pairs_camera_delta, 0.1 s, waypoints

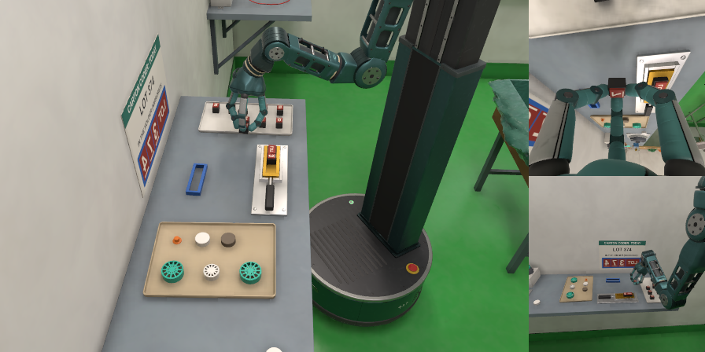R -57 -136 1251, -13 92 38, 77 33 -55, 15, tips 0 -21 151, 19 11 151, -4 2 150. Base. Camera 857, 0 -72 -70

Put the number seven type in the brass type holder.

position x=+32 y=+33 z=-32 rotation rx=+1.0 ry=-2.9 rz=-2.0 grip=-14 thumb thumb_x=+0 thumb_y=+11 thumb_z=-5 index index_x=-15 index_y=-8 index_z=-7 middle middle_x=+11 middle_y=-6 middle_z=-7 | base forward=+0 left=+0 turn_left=-0.1
